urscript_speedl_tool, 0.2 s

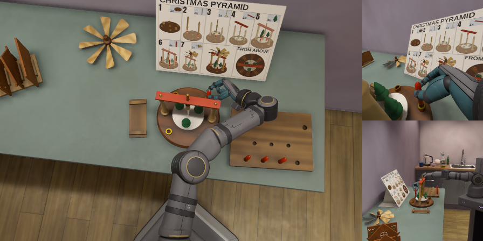R 94 1092 406, -78 62 -8, -10 0 100, 3, tips 14 28 104, 14 50 105, 6 38 53. Base. Camera 1192, -1 96 27, 100 1 0

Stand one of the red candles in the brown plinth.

speedl(in_tool([0.003, -0.003, 0.002, 0.01, 0.00, 0.00]), a=5)
rq_move(255)
set_thumb([0.000, 0.000, 0.000])
set_index([0.000, 0.000, 0.000])
set_middle([0.000, 0.000, 0.000])
set_base([0.000, 0.000, 0.00])
